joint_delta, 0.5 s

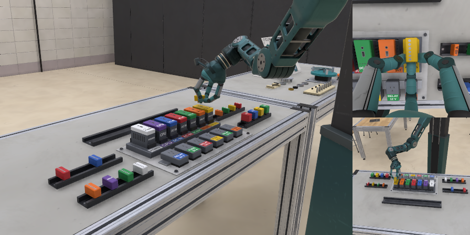R joints 5 38 63 52 -91 81, 638 67 911, 28 18 -94, 8 -98 -17, 7, tips 0 -15 151, 16 9 152, -2 1 146. Torso joints 716. Base. Camera -532 512 1245, 91 -26 -31, -27 -96 2

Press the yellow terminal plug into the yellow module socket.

R519449554542525459503t502525484i471477475m511494490 B500500500
